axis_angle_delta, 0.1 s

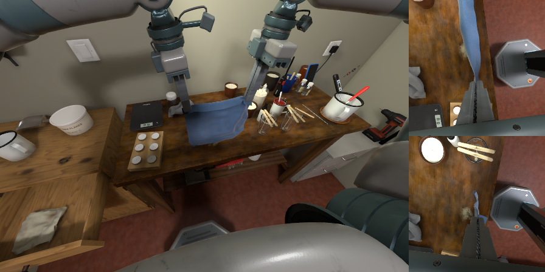R 470 -260 412, 0 12 -99, -100 -1 0, 2. L 469 -52 412, 0 -12 -99, -100 0 0, 2. Base. Head -14 50. Camera 130 -21 677, 62 -16 -77, -25 -97 0

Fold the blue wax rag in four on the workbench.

right rotation: -0.05 -0.02 -1.00 0.1; gripper: 0.0
left position: 0.0 0.0 0.0; rotation: -0.04 -0.19 -0.98 0.1; gripper: 0.0
base: 0.0 0.0 0.0
head: 0.0 -0.1
